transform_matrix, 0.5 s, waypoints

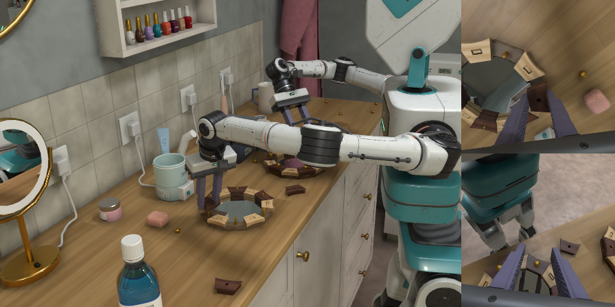R 371 -129 134, -42 49 -76, 76 64 0, 47. L 619 191 64, 18 -21 -96, 76 65 0, 33. Base. Camera 276 1338 715, 21 -90 -39, -98 -21 -5
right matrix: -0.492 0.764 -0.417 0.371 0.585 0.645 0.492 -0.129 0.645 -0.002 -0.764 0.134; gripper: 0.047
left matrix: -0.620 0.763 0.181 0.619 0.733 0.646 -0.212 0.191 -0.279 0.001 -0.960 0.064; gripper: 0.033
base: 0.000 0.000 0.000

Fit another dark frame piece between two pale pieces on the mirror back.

right matrix: -0.492 0.764 -0.417 0.371 0.585 0.645 0.492 -0.130 0.645 -0.002 -0.764 0.134
left matrix: -0.629 0.757 0.177 0.618 0.728 0.654 -0.205 0.191 -0.271 0.000 -0.963 0.042; gripper: 0.026
